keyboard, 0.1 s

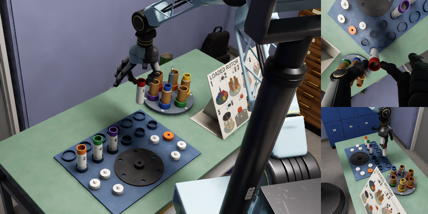R 16 903 1298, 0 100 7, -100 0 -3, 27, tips 0 -27 176, 30 100 174, 0 24 178, -30 99 175. Camera 2007, 6 62 78, 99 -10 0

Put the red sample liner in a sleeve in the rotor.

> d7 r7 w22 x15 index 0 -1 0 ring 0 -1 0
